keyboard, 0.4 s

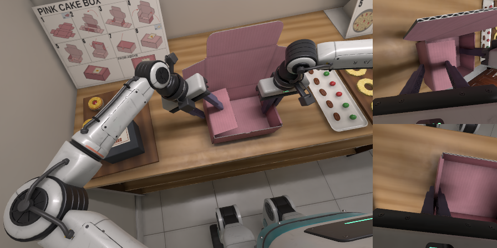R 247 606 316, 2 100 0, -99 2 -17, 7. L 39 538 284, 53 84 9, 83 -54 13, 60. Base. Camera 627, -7 91 40, 100 8 0

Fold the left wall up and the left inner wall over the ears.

L> d5 f20 w1 k2 j16
